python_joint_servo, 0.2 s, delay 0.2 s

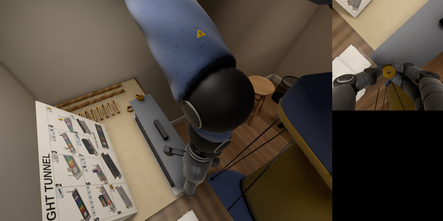R joints 101 20 -116 138 -67 -9 -43, 451 -40 156, 0 0 -100, -40 -92 -1, 18, tips 0 -21 176, 15 20 178, -15 18 178. Torso joints 841. Base. Camera 549 94 663, -9 -62 -78, -99 13 1
arm.servo_j([1.764, 0.354, -2.026, 2.404, -1.174, -0.161, -0.751])
arm.gripper.move(0.018)
arm.move_thumb(0.000, -0.021, 0.176)
arm.move_index(0.015, 0.020, 0.178)
arm.move_middle(-0.015, 0.018, 0.178)
torso.move(0.841)
base.move(0.000, 0.000, 0.000)

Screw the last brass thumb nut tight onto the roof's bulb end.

arm.servo_j([1.749, 0.369, -2.011, 2.404, -1.191, -0.165, 0.016])
arm.gripper.move(0.003)
arm.move_thumb(0.000, -0.005, 0.169)
arm.move_index(0.015, 0.006, 0.173)
arm.move_middle(-0.015, 0.008, 0.174)
